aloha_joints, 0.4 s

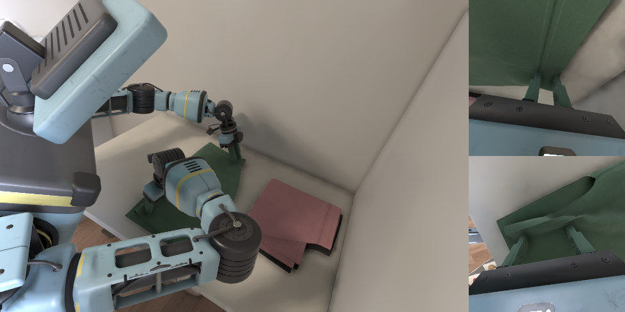R joints 114 11 -97 113 88 -69 -16, 336 66 864, -12 24 -96, 89 46 0, 75. L joints 106 32 -80 63 -89 67 -28, 685 199 863, 23 -35 -91, 83 56 -1, 24. Torso joints 393. Base. Camera 238 -502 1509, 42 67 -61, 89 -44 13
[1.843, 0.557, -1.393, 1.107, -1.559, 1.164, -0.485, 0.21, 1.992, 0.197, -1.693, 1.973, 1.534, -1.213, -0.285, 0.68, 0.393, 0.000, 0.000, 0.000]

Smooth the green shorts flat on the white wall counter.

[1.850, 0.498, -1.393, 1.038, -1.560, 1.164, -0.496, 0.21, 1.988, 0.150, -1.692, 1.978, 1.515, -1.214, -0.229, 0.68, 0.393, 0.000, 0.000, 0.000]
